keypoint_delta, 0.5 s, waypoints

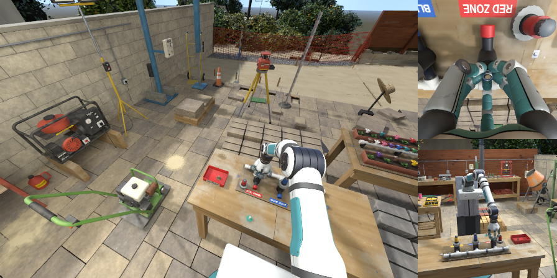R 341 895 589, 0 100 0, -22 0 98, 16, tips 0 -15 147, 15 -5 147, 9 13 147, -10 13 147, -15 -5 146. Base. Camera 981, 0 69 72, 100 0 0

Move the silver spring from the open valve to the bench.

R500491500497501516504501485t500508495i488504493m492489492r508491493l511503493 B500500500
